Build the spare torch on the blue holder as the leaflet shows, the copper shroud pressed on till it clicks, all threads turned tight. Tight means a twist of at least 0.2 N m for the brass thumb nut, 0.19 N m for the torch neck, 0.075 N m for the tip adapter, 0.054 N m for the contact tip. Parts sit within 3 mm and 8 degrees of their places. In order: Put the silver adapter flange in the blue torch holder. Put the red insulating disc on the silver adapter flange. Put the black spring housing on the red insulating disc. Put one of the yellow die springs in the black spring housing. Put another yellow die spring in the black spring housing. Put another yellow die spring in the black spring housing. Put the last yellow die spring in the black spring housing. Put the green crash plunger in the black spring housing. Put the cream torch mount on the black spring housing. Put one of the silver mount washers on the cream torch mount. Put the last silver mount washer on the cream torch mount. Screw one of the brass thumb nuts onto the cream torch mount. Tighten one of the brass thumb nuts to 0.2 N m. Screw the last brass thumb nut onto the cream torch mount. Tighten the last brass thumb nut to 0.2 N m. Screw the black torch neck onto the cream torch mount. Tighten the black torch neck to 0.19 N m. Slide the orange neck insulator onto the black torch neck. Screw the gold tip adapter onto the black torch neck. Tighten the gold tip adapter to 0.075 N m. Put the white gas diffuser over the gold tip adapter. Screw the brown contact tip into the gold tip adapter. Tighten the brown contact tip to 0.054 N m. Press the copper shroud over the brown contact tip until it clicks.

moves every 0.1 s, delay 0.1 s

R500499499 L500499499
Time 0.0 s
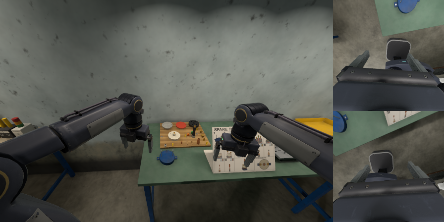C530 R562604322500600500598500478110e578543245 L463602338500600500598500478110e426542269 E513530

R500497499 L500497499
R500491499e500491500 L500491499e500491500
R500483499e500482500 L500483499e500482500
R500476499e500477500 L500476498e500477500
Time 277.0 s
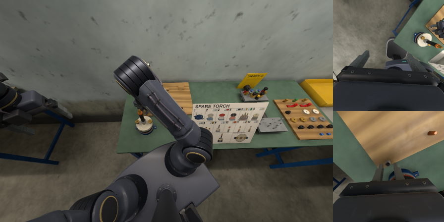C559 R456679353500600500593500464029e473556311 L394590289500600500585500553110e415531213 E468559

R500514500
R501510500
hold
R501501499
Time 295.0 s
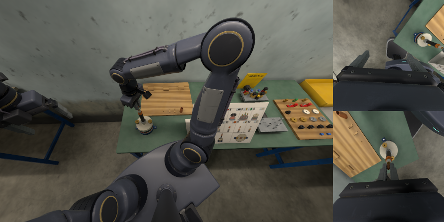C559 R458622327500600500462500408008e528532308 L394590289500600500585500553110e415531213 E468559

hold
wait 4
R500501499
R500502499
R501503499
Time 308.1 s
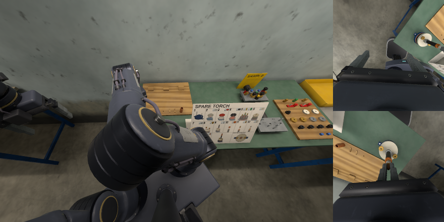C559 R458626327500600500417500444009e485540258 L394591289500600500585500553110e415531214 E468559

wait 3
R501500499500500500500
R501500499500500500510
R501500499500500500507
hold
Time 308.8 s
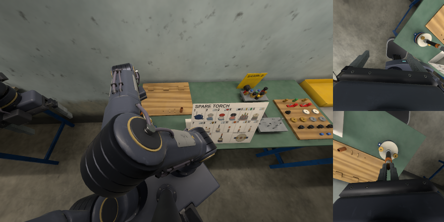C559 R458625327500600500415500447009e481542256 L394590289500600500585500553110e415531214 E468559

hold
hold
R502500500
R502500500500490500500e498502499
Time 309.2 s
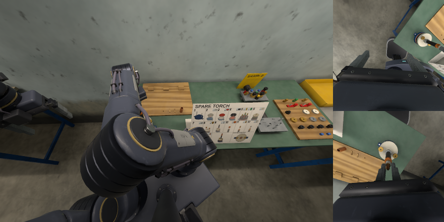C559 R458626327500600500415500447016e481542256 L394590289500600500585500553110e415531214 E468559

R502499500500473500500e502498501
R502499499500458500500
R502499499500448500500e526479518
R502500500500442500500
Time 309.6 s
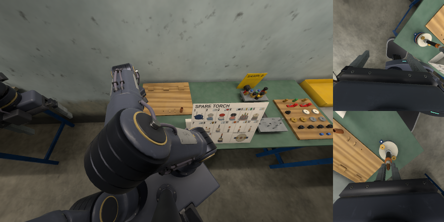C559 R458626327500600500438500422016e483541257 L394590289500600500585500553110e415531214 E468559

R501499501500441501500
R501499500500441501500
R501499499500442500500
R501499499500441500500
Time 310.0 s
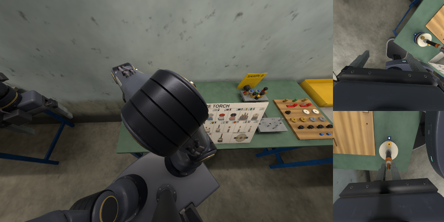C559 R458626327500600500529500404016e496532267 L394591289500600500585500553110e415531213 E468559

R501499500500442500500
R501499500500442500500
R501499499500441500500
R501499499500442500500
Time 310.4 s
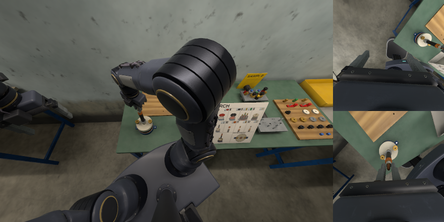C559 R458626327500600500592500460016e505529277 L394591289500600500585500553110e415531213 E468559

R501500499500442500500
R501500499500442500500e512500516
R501499499500441500500
R501499499500441500500
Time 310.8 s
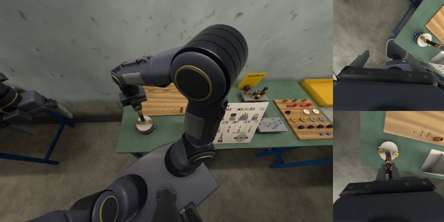C559 R458626327500600500591500542016e512528285 L394590289500600500585500553110e415531213 E468559

R501499500500441500500
R501500500500441500500
R501499500500441500500e506501510
R501499499500441500500
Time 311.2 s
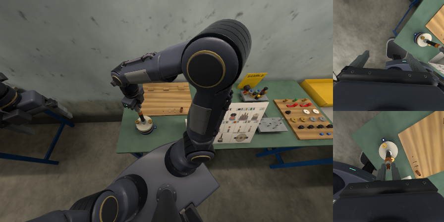C559 R458626327500600500537500593016e517528292 L394590289500600500585500553110e415531213 E468559

R501499499500441500500
R501500499500441500500
R501500499500442500500
R501500499500442500500
